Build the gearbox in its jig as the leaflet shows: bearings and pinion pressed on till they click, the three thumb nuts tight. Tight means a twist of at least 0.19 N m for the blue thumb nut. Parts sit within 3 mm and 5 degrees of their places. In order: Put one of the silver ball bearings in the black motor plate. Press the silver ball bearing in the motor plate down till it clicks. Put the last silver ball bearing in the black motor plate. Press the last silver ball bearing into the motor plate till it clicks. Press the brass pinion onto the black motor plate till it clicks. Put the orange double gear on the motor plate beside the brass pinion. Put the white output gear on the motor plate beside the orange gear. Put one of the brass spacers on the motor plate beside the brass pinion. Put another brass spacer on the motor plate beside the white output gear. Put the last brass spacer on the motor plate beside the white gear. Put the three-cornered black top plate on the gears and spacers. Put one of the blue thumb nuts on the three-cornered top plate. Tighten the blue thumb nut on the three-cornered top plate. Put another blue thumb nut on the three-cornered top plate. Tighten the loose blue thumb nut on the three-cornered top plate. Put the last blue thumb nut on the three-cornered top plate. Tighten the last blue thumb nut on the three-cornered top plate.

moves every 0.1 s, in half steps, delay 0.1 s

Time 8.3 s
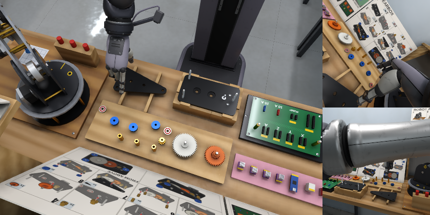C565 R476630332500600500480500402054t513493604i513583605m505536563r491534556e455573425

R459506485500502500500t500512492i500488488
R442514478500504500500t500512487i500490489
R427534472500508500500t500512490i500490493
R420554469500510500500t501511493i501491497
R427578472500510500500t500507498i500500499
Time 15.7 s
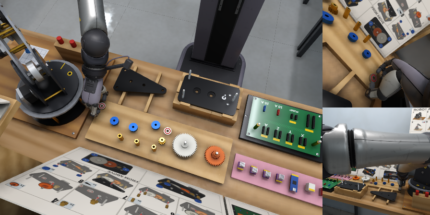C565 R453663325500600500470500405018t514518590i514561592m505536563r492534555e458582413

R502504501
hold
Rt500504500i500496500
Rt501505500i501495500
Ri501495500
Rt500503500i500495500
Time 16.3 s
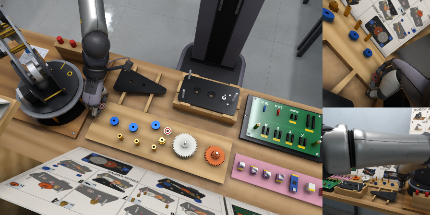C565 R453664325500600499470499405012t514521590i514557591m505536563r492534555e458583413

R502500501i500495500
Rt500502500i500497500
Rt500499499i500499499m500500499
Rt500502498i500497498m500500498r500500498
R502498501m500500497
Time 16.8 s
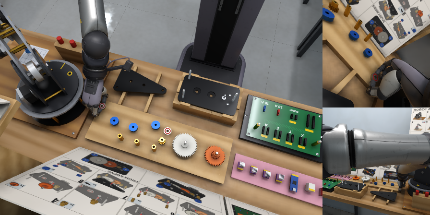C565 R453664325500600500470500405010t514522590i515554591m505536562r492534555e458583413

R502484501t500504499i500496499m500500497r500500497
R506466500m500500497
R513440501m500500497r500500498
R525420502500502500500i501495499r500500498e492476525
R552408506502504501500m500500497r500500498
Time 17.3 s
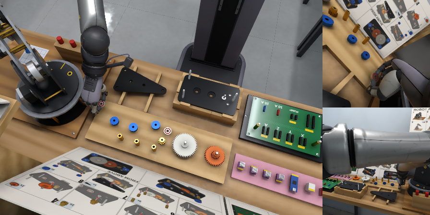C565 R454657325500600499470499405008t514524590i515554592m505536557r492534551e457580415

R578406511502506501500
R604418515500508500500m500501498r500501498
R623438516500508500500
R637460520500508500500
R644476519500508500500e512488466
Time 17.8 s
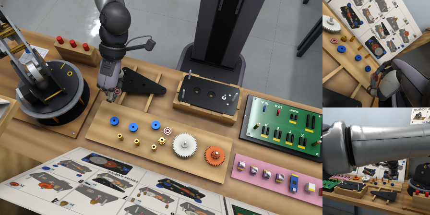C565 R474643328500600500465500406009t514524590i515553592m505537554r492535549e457575417

R648488520500508500500e518492451
R648496520500508500500e523496440
R648498520500508500500e533494427
R648498520500508500500e540494419
R646498519500508500500e549496412
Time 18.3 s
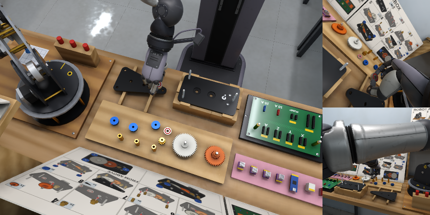C565 R502641332500600500460500408009t514524590i515553592m505537554r492535549e461573405

R638500518500508500500e553498414
R619506517
R593518515501506498500
R559538509
R533558505500504500500
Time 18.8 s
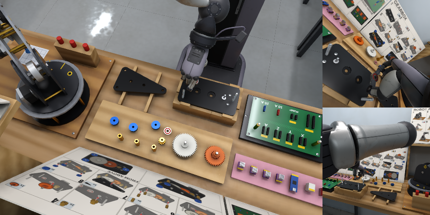C565 R524644335500600500456500410009t514524590i515553592m505537554r492535549e471574391

R514564502500504500500
R506556502
R504536502
hold
hold
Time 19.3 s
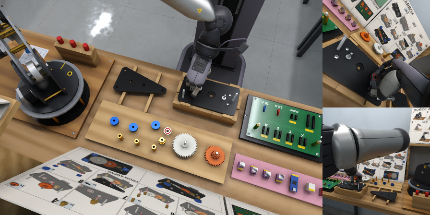C565 R525653335500600500454500411009t514524590i515553592m505537554r492535549e474579388

hold
R502500501
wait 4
Rt501502499i501495497r500501499
hold
hold
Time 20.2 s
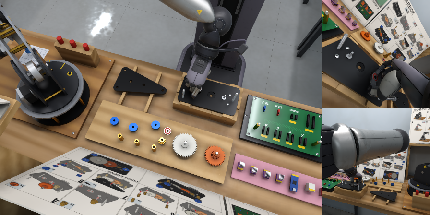C565 R525654335500600500454500411009t515524590i515553592m505537554r492536548e474579388

R499500497495500507500
R498502495494500510500
R500502496494500510500
R501504498
R500504500
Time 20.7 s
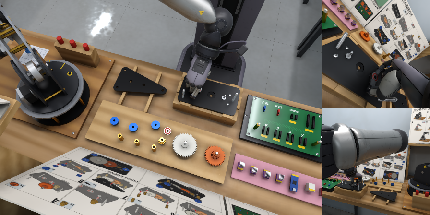C565 R525654334496600497454496411009t516524590i515553591m505537554r492536548e475579386

Rt499502500i500497499
Rt500501500i500499500
Rt500499500i500501500
R502500501t500498500i500502500
Rt500497500i500502499
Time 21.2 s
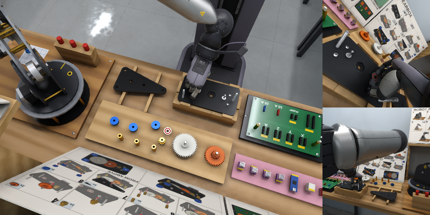C565 R525655334495600497454495411010t516523591i515554592m505537554r492536548e475579386

hold
Ri500501500
R502492501504500495500
R501486498506500490500t499504500i500496500m500499508r500498508
R501484498t499505500i500495500
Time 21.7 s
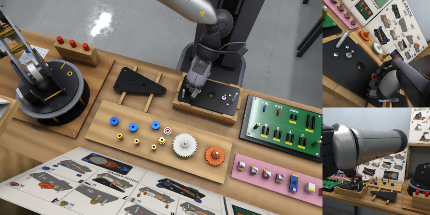C565 R525654334496600498454496411013t516521590i515556592m505537555r492536548e475579387

Ri500495500e489504511
Rt500503500i501495500r500500502
Rt500502500
Rt500502500
Rt500503500i500499500
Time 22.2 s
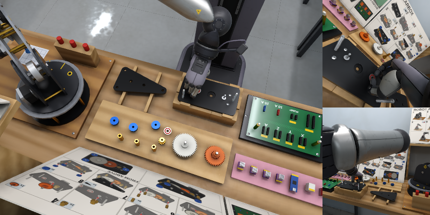C565 R525653334500600500454500411003t515527591i516548592m505536562r492534556e473579388

Rt500503500
Rt500500499i500499500
Rt500502498i500496498m500500499r500500499
R502500501t500500499i500499500m500501500r500500499
R502502501t500503499i500498499m500500499
R502506501t500501501i500502501m500500501r500500501
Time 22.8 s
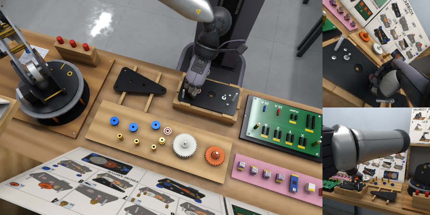C565 R525653334500600500454500411000t515530589i516546591m505536562r492534555e473579388

R502508501i500499500r500500501
R502510501i500502501
R502508501
R502508501
R502508501
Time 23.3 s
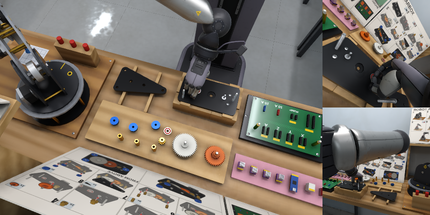C565 R525654334500600499454499411000t515531590i516547591m505536562r492534556e474580388

R502508501i499501501
Rt499500501
Ri499502502
R500508500
hold
Ri499502502
hold
R500506500t500495501i498508502
R500492500t499485502i497518502
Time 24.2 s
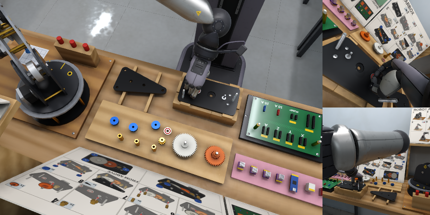C565 R525654334500600499454499411000t514531590i516547591m505536562r492534556e474580388

R500476500502504501500t499484501i497520501
R497456497502512501500t499483501i497518500
R494442489500520500500t500494499i500502499
R478450469500530500500t500501500i500495500
R462468445500536500500t500504500i501493500
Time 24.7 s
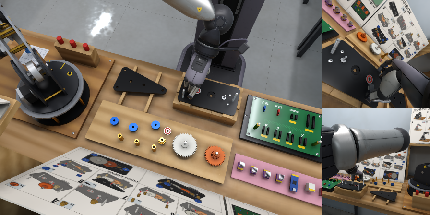C565 R524648333500600500448500414025t514514591i513566592m505536562r492534556e474576388

R443488422500542500500t500504500
R434500408500546500500e526514474
R428514403500550500500e533526468
R429526405500552500500
R436542415499548502500
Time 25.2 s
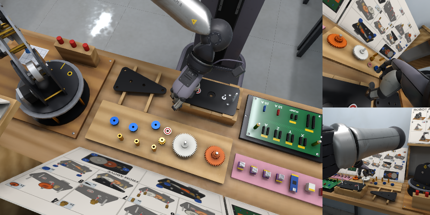C565 R512647317500600500425500434018t514518591i514561592m505536562r492534556e479578383

R447554430499544502500
R465556453499534502500
R481550473497524501500
R492532488
R497518497
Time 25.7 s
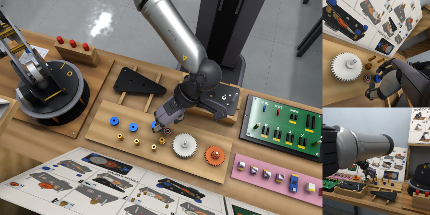C565 R504657306500600501411500454017t514518591i514561592m505536562r492534556e488585377

hold
hold
hold
hold
hold
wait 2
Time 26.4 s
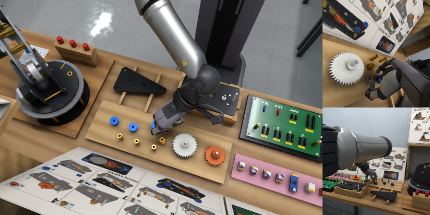C565 R503658306500600500410500456017t514518591i514561592m505536562r492534556e488586377

R502506501
R500516500
R500524500
R502526501e504520500
R502522501
R502516501
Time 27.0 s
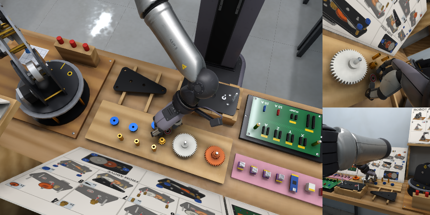C565 R503662305500600500410500456017t514518591i514561592m505536562r492534556e489589377

R502510501
R502504501500500500500
hold
Rt500502500i500496500
Rt501503500i501495500
Rt501503500
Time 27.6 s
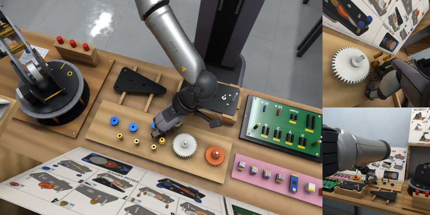C565 R503664305500600500410500456016t514519591i514559591m505536562r492534556e489590377

Rt501503500i501495501
Rt500503500i500496501
Rt500503500i500495501
Rt500499499i500499499
Rt500502498i500497498m500500498r500500498
